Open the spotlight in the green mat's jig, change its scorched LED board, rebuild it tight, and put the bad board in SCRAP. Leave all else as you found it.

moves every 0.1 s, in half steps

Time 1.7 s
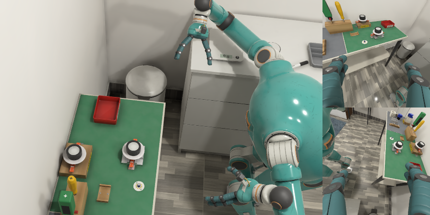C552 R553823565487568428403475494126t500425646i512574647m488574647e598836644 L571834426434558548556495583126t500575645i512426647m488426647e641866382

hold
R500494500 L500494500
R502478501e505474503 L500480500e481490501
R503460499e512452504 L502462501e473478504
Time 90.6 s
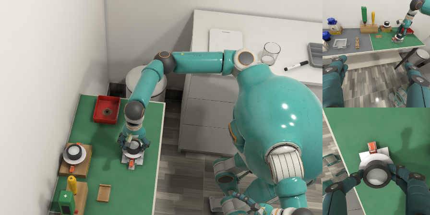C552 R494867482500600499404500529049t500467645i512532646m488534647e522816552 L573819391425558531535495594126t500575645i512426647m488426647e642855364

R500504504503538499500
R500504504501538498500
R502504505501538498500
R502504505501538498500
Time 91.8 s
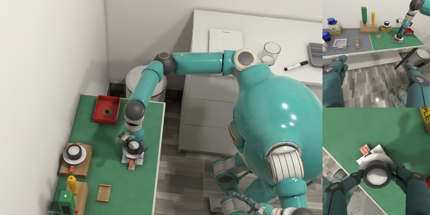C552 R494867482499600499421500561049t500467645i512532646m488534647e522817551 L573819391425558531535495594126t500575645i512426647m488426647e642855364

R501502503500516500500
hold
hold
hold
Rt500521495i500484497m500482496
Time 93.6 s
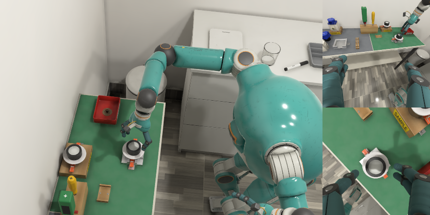C552 R496854484478597487426493567079t500452645i512547647m488547647e523813563 L573819391425558531535495594126t500575645i512426647m488426647e642855364

R542450527467502553500e524494596
R538464522469500554500e526504584
R530476516474498545500e524510562
R516488508486498522500
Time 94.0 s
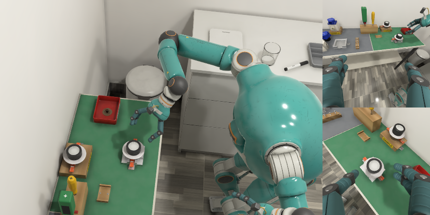C552 R503845488445576466431481570079t500451645i512547647m488547647e528813581 L573819391425558531535495594126t500575645i512426647m488426647e642855364

hold
hold
hold
hold
hold
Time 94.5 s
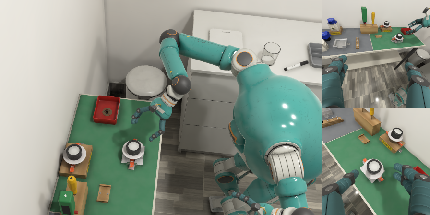C552 R504845489443574465431481570079t500451645i512547647m488547647e529814583 L573819391425558531535495594126t500575645i512426647m488426647e642855364

R501502498
hold
hold
hold
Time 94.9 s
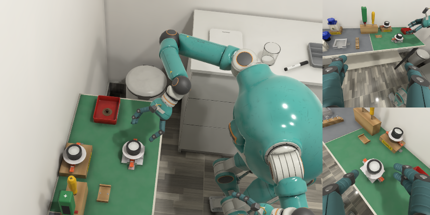C552 R504845488443575465431481570079t500451645i512547647m488547647e529814582 L573819391425558531535495594126t500575645i512426647m488426647e642855364

hold
hold
hold
hold
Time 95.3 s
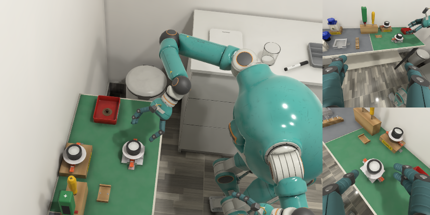C552 R504845488443575465431481570079t500451645i512547647m488547647e529814582 L573819391425558531535495594126t500575645i512426647m488426647e642855364

hold
hold
hold
hold
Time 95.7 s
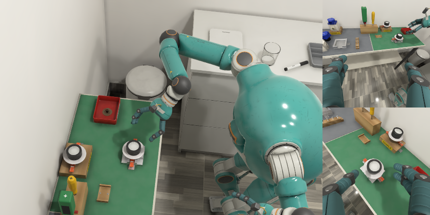C552 R504845488443575465431481570079t500451645i512547647m488547647e529814582 L573819391425558531535495594126t500575645i512426647m488426647e642855364

done
